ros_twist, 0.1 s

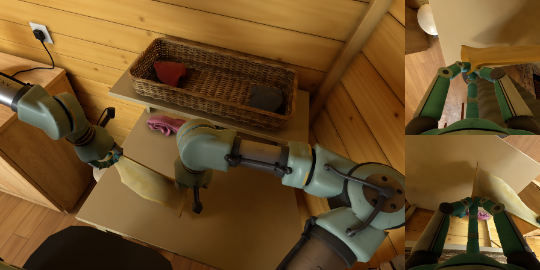R 404 -97 288, 15 10 -98, 12 99 11, 0, tips 0 -7 148, 7 6 148, -5 5 148. L 402 137 281, 23 -10 -97, 39 -90 19, 0, tips 0 6 147, 8 -6 147, -4 -3 147. Base. Camera 118 -174 874, 60 13 -79, 29 -95 7

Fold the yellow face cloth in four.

right_twist: {linear: {x: -0.001, y: -0.005, z: -0.002}, angular: {x: 0.00, y: 0.00, z: 0.00}}
right_gripper: {position: 0.057}
right_thumb: {thumb_x: 0.000, thumb_y: 0.000, thumb_z: 0.000}
right_index: {index_x: 0.000, index_y: 0.000, index_z: 0.000}
right_middle: {middle_x: 0.000, middle_y: 0.000, middle_z: 0.000}
left_twist: {linear: {x: -0.002, y: -0.002, z: 0.009}, angular: {x: 0.06, y: 0.01, z: 0.00}}
left_gripper: {position: 0.056}
left_thumb: {thumb_x: 0.000, thumb_y: 0.000, thumb_z: 0.000}
left_index: {index_x: 0.000, index_y: 0.000, index_z: 0.000}
left_middle: {middle_x: 0.000, middle_y: 0.000, middle_z: 0.000}
cmd_vel: {linear: {x: 0.000, y: 0.000}, angular: {z: 0.00}}
